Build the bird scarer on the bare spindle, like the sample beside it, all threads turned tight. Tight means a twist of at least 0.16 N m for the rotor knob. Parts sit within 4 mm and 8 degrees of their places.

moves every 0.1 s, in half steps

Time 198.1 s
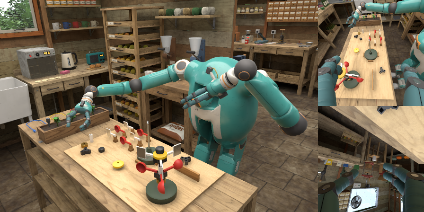C521 R388624525479548415597519487054t500464645i512534646m488534646e458604621 L534577474441562552572512568126t500575645i512426647m488426647e620595451

R506424474468492516500e497488514
R507424481469494514500e498488517
R507422486467496513500e499488520
R506426492468498511500e498488521
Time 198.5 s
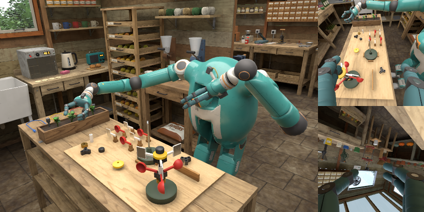C521 R390607521479525405595526486054t500464645i512534646m488534646e458601624 L534577474441562552572512568126t500575645i512426647m488426647e620595451

R506428496469500509500e498488521
R501428503470504507500e500486522
R498432508470506503500e500486522
R495440511473508500500e500486522
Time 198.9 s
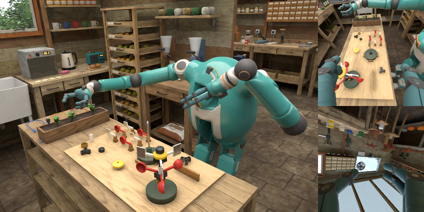C521 R390592522475503403594526477054t500464645i512534646m488534646e457597629 L534577474441562552572512568126t500575645i512426647m488426647e620595451

R490448515476512499500e500486522
R486452520479516498500e502484523
R481462524481518493500e502484523
R479476525485518490500e502484523
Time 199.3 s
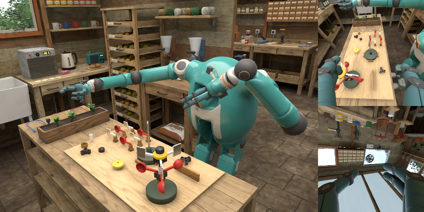C521 R386583526464491407591519462054t500464645i512534646m488534646e458594634 L534577474441562552572512568126t500575645i512426647m488426647e620595451

R476488526490520488500e502484523
R477496529496520485500e502482523
R478510532500522482500e504480524
R479524530503522479500
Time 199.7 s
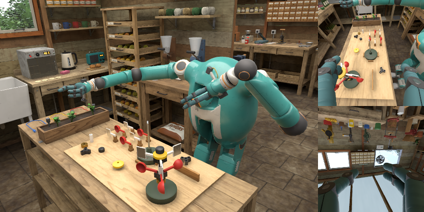C521 R381584533449494414585508448054t500464645i512534646m488534646e458590639 L534577474441562552572512568126t500575645i512426647m488426647e620595451

R481532531507520477500
R482538532510518471500e504476520
R487538531512518470500e504472520
R489534532516518468500e502470514
